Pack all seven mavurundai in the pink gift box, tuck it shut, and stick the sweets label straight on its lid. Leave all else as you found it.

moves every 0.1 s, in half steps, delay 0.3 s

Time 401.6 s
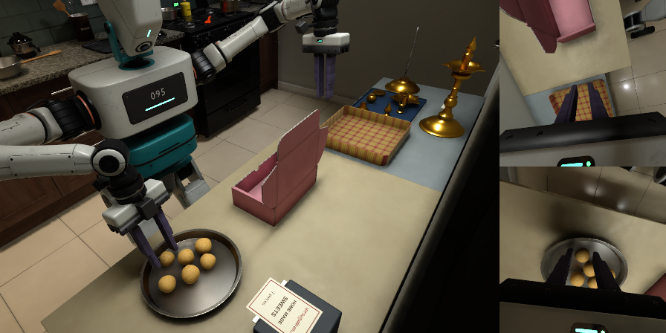C537 R445648358521597485556500583044e357571355 L553600464506599486435515575023e520557539

R499500502500500500497
R500500500500500500497
R500500500500500500497
R500500500500500500497
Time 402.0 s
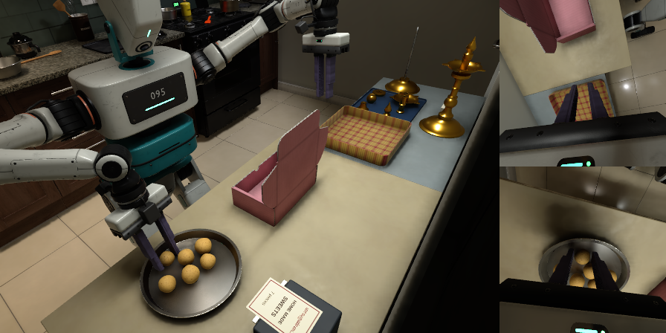C537 R445649358521597486556500583038e358571355 L553600464506599486436515575023e520557539

R500500500500500500497
hold
R500500500500500500497
hold
R497492501
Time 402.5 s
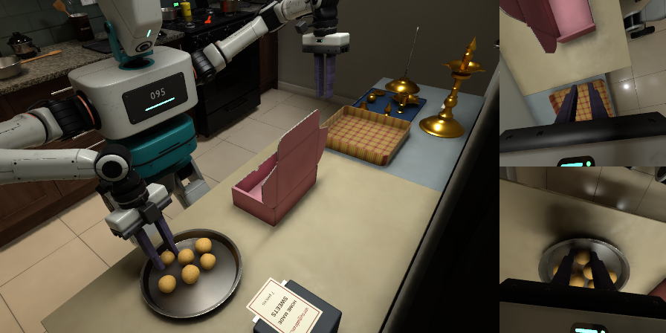C537 R445649357521597486556500583034e358571354 L553600464506599486435515575023e520557539

R490454507e488480508
R490416517e483468512
R513414535e513460510
R541434550500502500500e551454508
R568462558e584452510
R583488563500504500500
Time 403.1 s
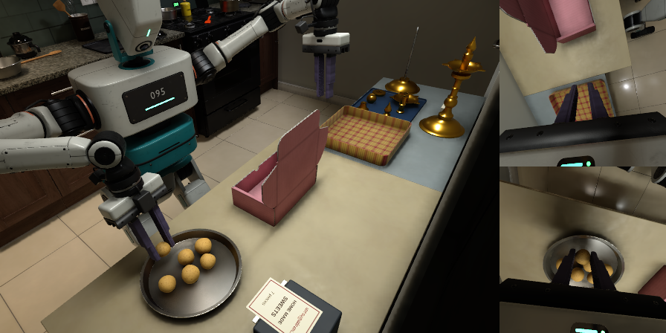C537 R444637360522596485557500582034e357565356 L553600464506599486436515575023e520557539

R588500563
R591500562500502500500
R591500562501502498500e604480533
R590500563501502498500e599484539
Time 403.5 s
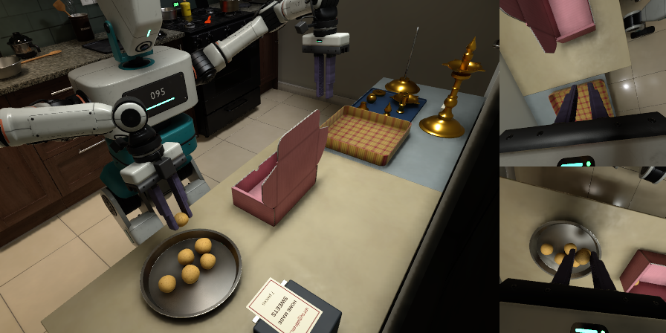C537 R459630373521597484558500581034e378556359 L553600464506599486435515575023e520557539

R588500563501502498500e597492543
R589500561501502498500e593498547
R589500561501502498500
R589500561501504498500
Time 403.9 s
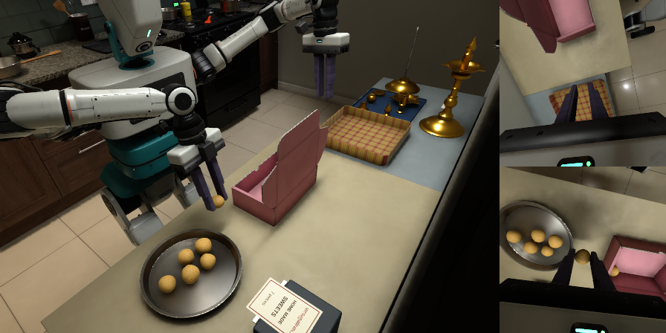C537 R479630387520597484560501580034e401553368 L553600464506599486435515575023e520557539

R591500562
R591500562499502497500
R590500559499502497500
R587506555499502497500
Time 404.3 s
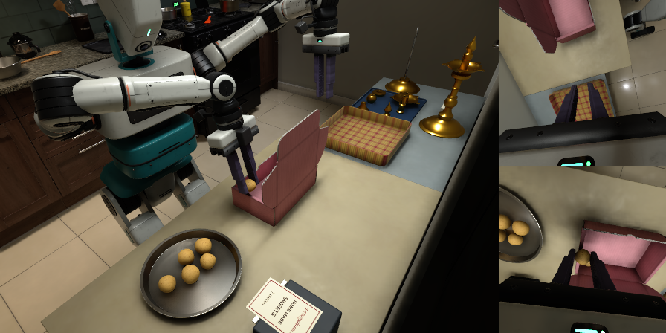C537 R499630401519597484562500578034e421555381 L553600464506599486435515575023e520557539

R572532535
R551560513
R534576494
R523578484
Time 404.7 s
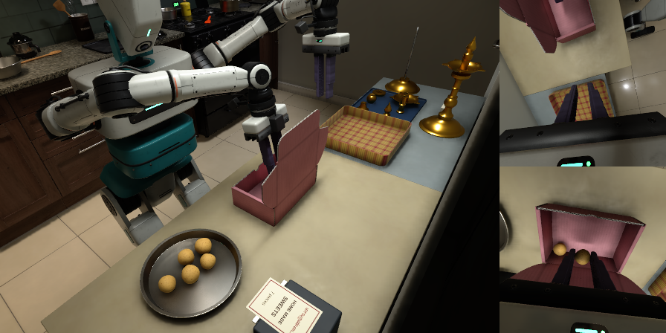C537 R518632414519597484563500577034e437563398 L553600464506599486435515575023e520557539

R512554488
R506524492501500498508e503522493
Re501510494
hold
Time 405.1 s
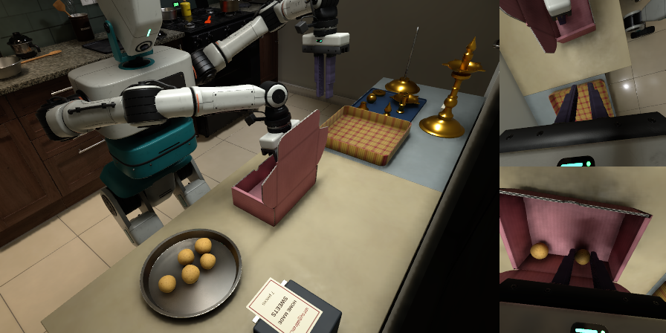C537 R525648413519597484563500578034e441573400 L553600464506599486435515575023e520557539

hold
hold
hold
R490458507
